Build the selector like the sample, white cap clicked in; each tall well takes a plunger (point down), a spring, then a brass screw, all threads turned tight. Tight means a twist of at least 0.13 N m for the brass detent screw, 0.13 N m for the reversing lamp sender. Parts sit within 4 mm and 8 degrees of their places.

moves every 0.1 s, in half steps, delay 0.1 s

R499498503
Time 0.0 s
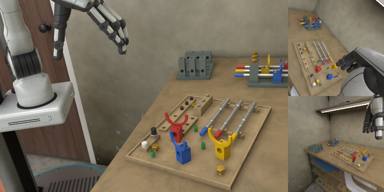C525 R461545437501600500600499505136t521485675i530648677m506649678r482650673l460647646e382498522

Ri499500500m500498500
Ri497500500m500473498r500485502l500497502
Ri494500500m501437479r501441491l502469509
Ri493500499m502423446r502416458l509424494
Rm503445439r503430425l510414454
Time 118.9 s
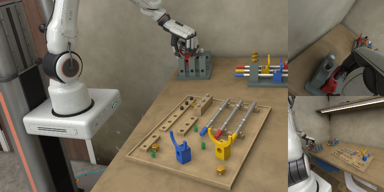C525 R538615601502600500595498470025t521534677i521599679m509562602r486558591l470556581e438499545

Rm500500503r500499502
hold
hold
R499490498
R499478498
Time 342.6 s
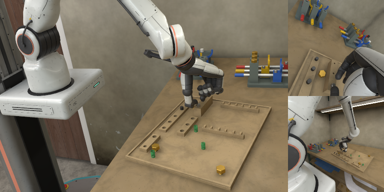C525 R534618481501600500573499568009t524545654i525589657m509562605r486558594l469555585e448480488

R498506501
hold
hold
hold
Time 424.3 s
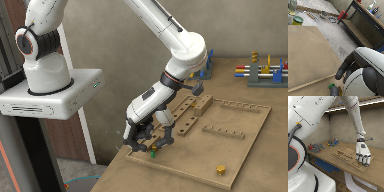C525 R491621430501600500401501488009t524544654i525589656m509561605r486557594l470555584e456489479

R500510504
R500520504
R499520503
R500514500
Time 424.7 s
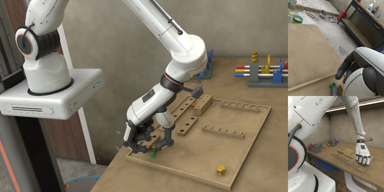C525 R491624430501600500401501488009t524544654i525589656m509561605r486557594l470555584e457491479

hold
hold
R498498501
hold
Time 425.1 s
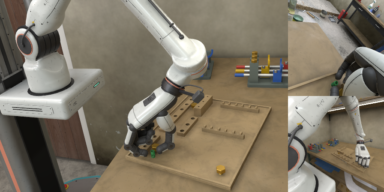C525 R492626430501600500401501487009t524544654i525589656m509561605r486557594l470555584e458492479

Rt500502500i500498500
R498498501t500504500i501495500
Rt500504500
Rt500504500i501495500
Ri500495500
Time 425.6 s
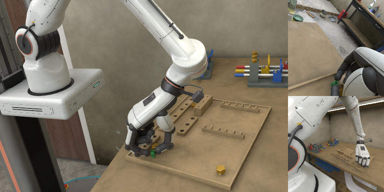C525 R492626430501600500401501487003t524549655i526584656m509561605r486557594l470555584e458491479

Rt500503500i500495500
Rt500503500i500495500
Rt500499500i500499500
Rt500501498i500498498m499500499r500500499l500500499
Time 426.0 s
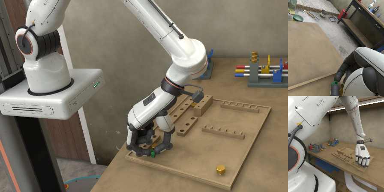C525 R492626430501600500401501487000t524550655i526580657m509561605r486557594l470555584e458491479

Rt501504497i501496497m500500496r500500496l501500496
Rt501506497i501494497m500500495
Ri501495498m500500495r500500496l501501496
Rt501506498i501495498m500500495r500500496l501501496
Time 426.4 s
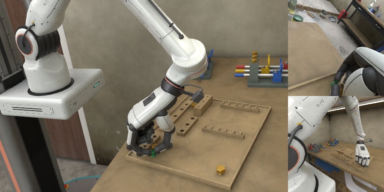C525 R492626430501600500401501487000t525551653i526579656m509562600r486557589l470556580e458491479

Ri501495498m500500496r500501496
Rm500500496r500501496l500501497
Rm500500496r500501496l500501497
hold
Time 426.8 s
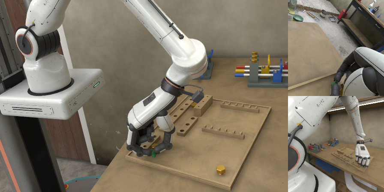C525 R492626430501600500401501487000t525551654i526579656m509562594r486558584l470557576e458491479

Ri501494497m500500496r500501496l500501497
hold
R498496501m500501497r500502498l500501498
R498486501
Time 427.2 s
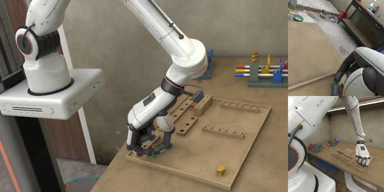C525 R492626430501600500401501487000t525551654i526579656m509562590r486559581l469558573e458491479

R498476501m500502499r499502499l500501499
R499468507498498501500
R503466516498496501500
R509468533500492500500
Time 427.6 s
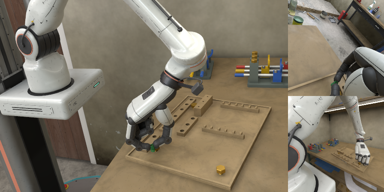C525 R492619432501600500401501486000t525551654i526579656m509564589r486561580l469559572e455488481

R512470550501488502500
R516474568501486502500
R521478578500484500500
R522482591500482500500
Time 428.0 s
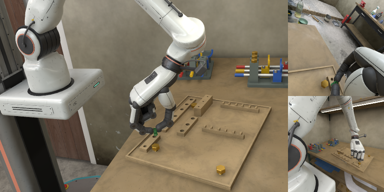C525 R496614446500600500403500475000t525551654i526579656m509564589r486561580l469559572e453483490

R525484596501480502500
R526486598501478502500
R524486599501480502500
R524486599501480502500
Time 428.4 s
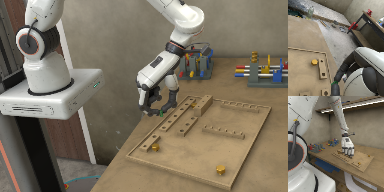C525 R501611468499600499408499460000t525551654i526579656m509564589r486561580l469559572e453480502

R525486601503480501500
R526488598503480501500
R526486598502480499500
R526486598502478499500
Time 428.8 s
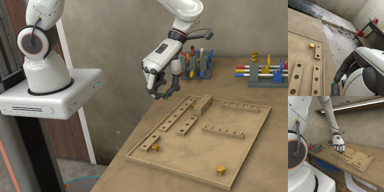C525 R507608490498600498416498446000t525551654i526579656m509564589r486561580l469559572e453479513

R525486596503480501500
R526488598503480501500
R526488598503480501500
R526486598502478499500
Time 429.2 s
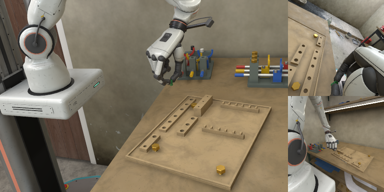C525 R513605512498600498425497434000t525551654i526579656m509564589r486561580l469559572e454481523

R526486598502478499500
R526488598502480499500
R527488596502480499500
R526488598502478499500
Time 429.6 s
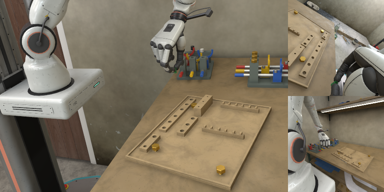C525 R519602534498600497437496422000t525551654i526579656m509564589r486561580l469559572e455484533

R526490598502480499500
R525490596502480499500
R524490595502480499500
R522492585502482499500
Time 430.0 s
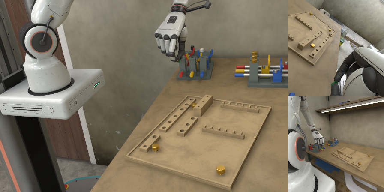C525 R524600556498600496450496413000t525551654i526579656m509564589r486561580l469559572e457491544

R520496577502484499500
R519500564502486499500
R515502552502488499500
R508510532502492499500
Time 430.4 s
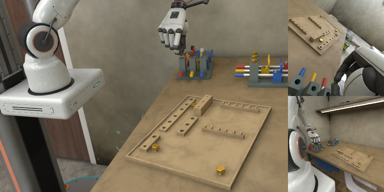C525 R528600571498600496460495409000t525551654i526579656m509564589r486561580l469559572e459498552

R505514515
R502510504
hold
hold
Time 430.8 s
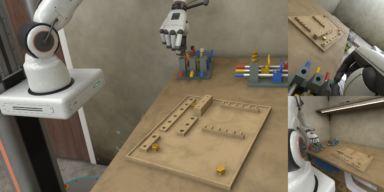C525 R529603574498600496461496408000t525551654i526579656m509564589r486561580l469559572e460500554

hold
R497498499
hold
R497500499498498501500
R497502499497498503500
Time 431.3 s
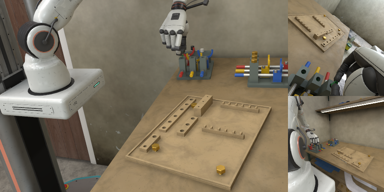C525 R529603574498600496462495408000t525551654i526579656m509564589r486561580l469559572e460500554

R497504499497500503500
R499506498
R499506498
R497506497500500500500
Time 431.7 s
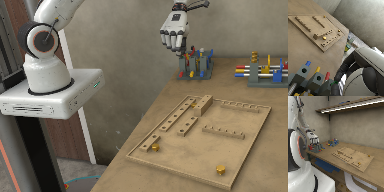C525 R529604574496600494462493408000t525551654i526579656m509564589r486561580l469559572e461502555

R497506497
R497508499
hold
R499502498
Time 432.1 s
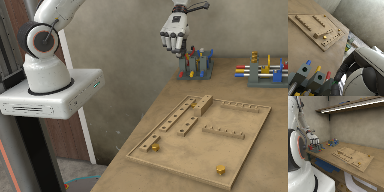C525 R529606573496600494462493408000t525551653i526579656m509564589r486561580l469559572e462502555

R499498498500500500500
hold
hold
R497498499
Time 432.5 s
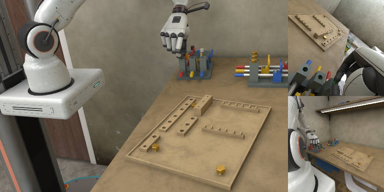C525 R529606573496600494462493408000t525551654i526579656m509564589r486561580l469559572e462503555

Rt500503499i500496498
Rt500501500i500499500
Rt500499500i500501500
Rt500498500i500502500
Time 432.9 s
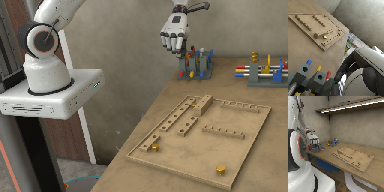C525 R529606573496600494462493408000t525550654i526580657m509564589r486561580l469559572e462502555

Rt500498499i500502499
Rt500497500i500502500
Rt500495500i499507500m500499505r500498503l500499502
Rt500496501m500498510r500499505l501497507
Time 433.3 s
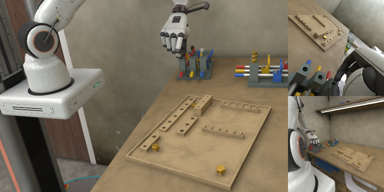C525 R529606573496600494462493408005t524547654i526584656m509564590r486560580l468559573e462502555

Rt500498501m500497511r500499505l501498505
Rm500500508r500498509l502497505
Rm499500506r500498507l501498504
Rr500499507l501498504
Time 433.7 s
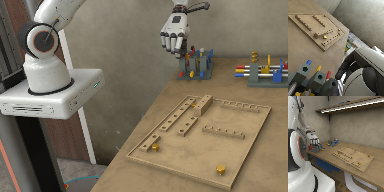C525 R529606573496600494462493408009t524545655i525588656m509562602r486557590l470555580e462502555

Rm500500503r500500503
Rr500500502l501500502
hold
R497494499t500496500i499504500l500501502
R497486499
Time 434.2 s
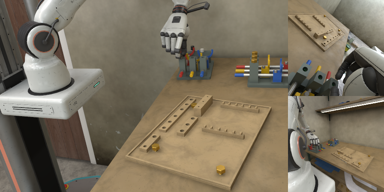C525 R529606573496600494462493408009t524545655i525589656m509562605r486557594l470554583e462502555

R498480492t500496500
R499480478
R498486461502502499500
R497496446
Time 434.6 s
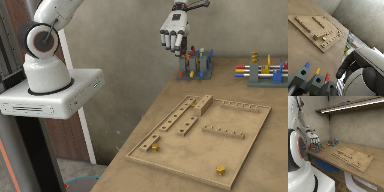C525 R529602571496600494462493408015t524540655i524593657m509562605r486557594l469555584e461499552

R498504433502502499500
R499510421502504499500
R498512410
R498516402501504497500
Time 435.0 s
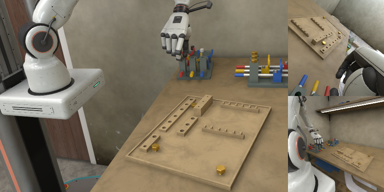C525 R529604555497600496460495409016t524540655i524593657m509562605r486557594l469555584e460493544

R498516400501504497500
R498516400501504497500
R498518400501504497500
R498520400500504500500
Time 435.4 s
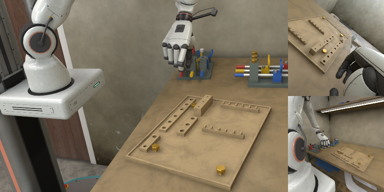C525 R530609533499600499457498410016t524540655i524593657m509562605r486557594l469555584e459488533

R498520402500504500500
R497522402501504497500
R497522409500504496500
R498520419499504498500
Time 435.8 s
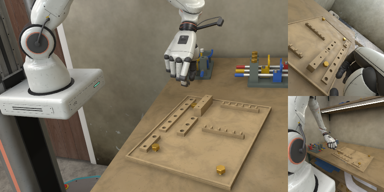C525 R530614512499600501454500411016t524540655i524593657m509562605r486557594l469555584e461486524

R499518430499504498500
R499520441
R497520455
R495520471
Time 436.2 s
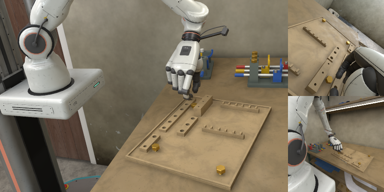C525 R530619497500600501452501412016t524540655i524593657m509562605r486557594l469555584e463488519

R498514486499500498500
R497506495
hold
hold
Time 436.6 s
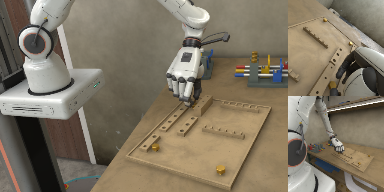C525 R530622494501600501452501412016t524540655i524593657m509562605r486557594l469555584e463488518

hold
R499510498
R499522498498496501500
R497524499
